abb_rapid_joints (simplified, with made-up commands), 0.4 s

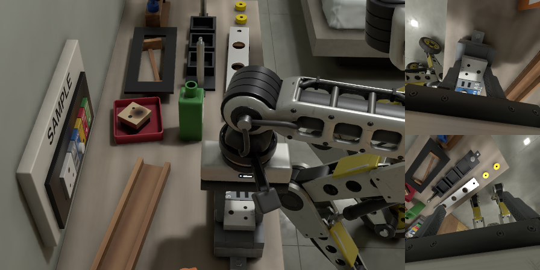R joints 131 -5 -100 63 -47 98 -113, 396 76 265, 0 0 -100, 0 -100 0, 110. L joints 79 132 -80 119 97 -88 -76, 149 538 53, 1 1 -100, 89 45 1, 43. Torso joints 230. Base. Camera -1 932 627, 33 -62 -71, -88 -48 1
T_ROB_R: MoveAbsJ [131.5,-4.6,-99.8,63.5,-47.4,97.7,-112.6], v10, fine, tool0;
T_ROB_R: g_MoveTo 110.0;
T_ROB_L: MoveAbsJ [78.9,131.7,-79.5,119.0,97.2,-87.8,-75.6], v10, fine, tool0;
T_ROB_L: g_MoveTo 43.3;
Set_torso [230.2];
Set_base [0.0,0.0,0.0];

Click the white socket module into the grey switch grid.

T_ROB_R: MoveAbsJ [131.5,-4.6,-99.8,63.4,-47.4,97.7,-112.6], v10, fine, tool0;
T_ROB_L: MoveAbsJ [78.5,131.6,-78.9,118.9,97.5,-88.4,-75.5], v10, fine, tool0;
T_ROB_L: g_MoveTo 55.3;
Set_base [-0.1,0.0,0.0];
